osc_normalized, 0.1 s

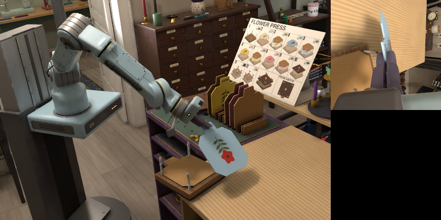R 729 -140 181, 79 12 -60, 61 -25 75, 2. Base. Camera 1143 -1207 788, -42 80 -42, 90 42 -10

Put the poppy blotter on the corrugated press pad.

[-0.098, -0.028, 0.005, -0.046, -0.104, 0.018, 1.00, 0.000, 0.000, 0.000]
